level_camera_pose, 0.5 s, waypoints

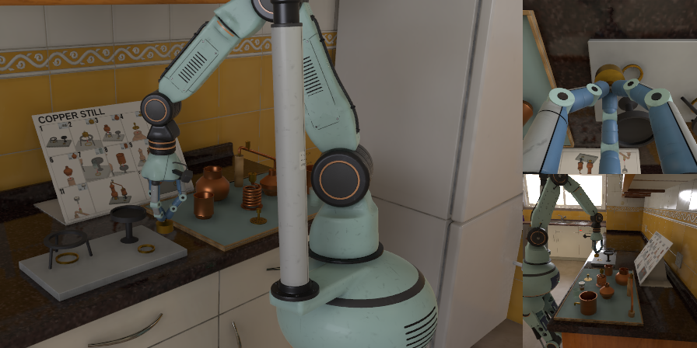R -209 525 1286, 0 100 1, -97 0 -24, 3, tips 0 -10 146, 9 6 147, -6 3 145. Base. Camera 630, 1 31 95, 100 -3 0
R448631572500600501403500476003t500500500i500500500m500500500 B500500500

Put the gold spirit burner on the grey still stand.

R401624554500600500403500476000t500507497i492493495m506497496
